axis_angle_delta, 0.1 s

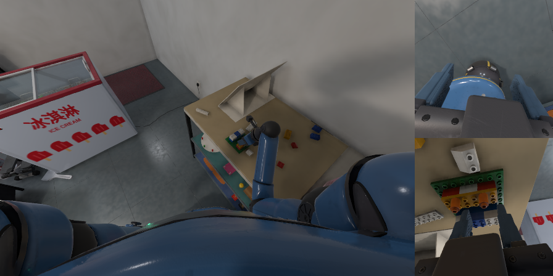R 487 -257 923, 37 20 -91, -50 87 -1, 42. L 121 452 502, 0 0 -100, 98 -18 0, 94. Base. Camera 100 -8 1582, 54 -6 -84, -11 -99 0

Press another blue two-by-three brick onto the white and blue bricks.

right position: 1.6 -1.7 1.6; rotation: 0.36 -0.45 0.81 2.5; gripper: 7.0
left position: 0.0 0.0 0.0
base: 0.0 0.0 0.0
